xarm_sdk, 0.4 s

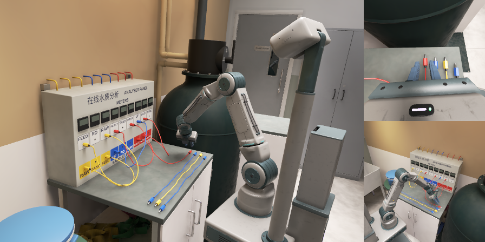R 551 -197 67, 20 -61 -77, -94 -33 1, 25. Base. Camera -225 942 605, 57 -77 -28, -79 -61 7
arm.set_servo_cartesian([550.7, -197.1, 66.6, 179.5, -39.8, -70.5])
arm.set_gripper_position(192)
base.move(0.0, 0.0, 0.0)

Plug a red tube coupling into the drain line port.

arm.set_servo_cartesian([551.3, -201.3, 51.0, 179.5, -39.8, -72.5])
